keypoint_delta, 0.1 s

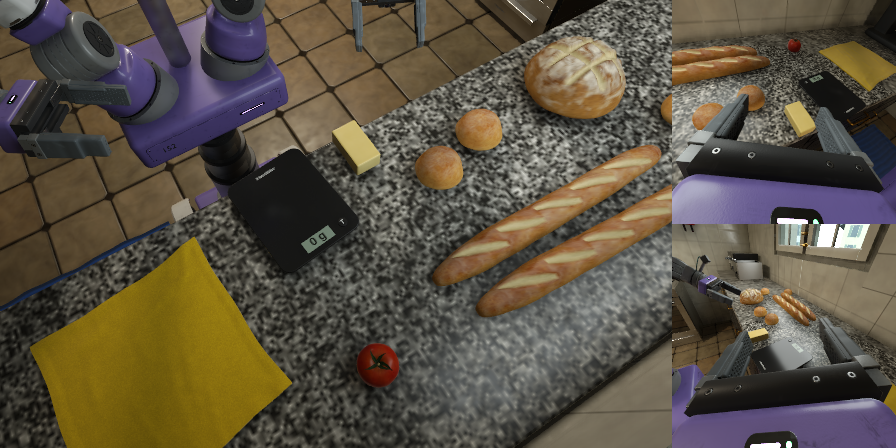R -317 438 361, 99 13 3, 6 -23 -97, 94. L 71 534 595, 2 43 -90, -100 5 1, 94. Camera 724, -4 91 42, 100 4 0

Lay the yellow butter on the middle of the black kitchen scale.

L476504473521526506520529529
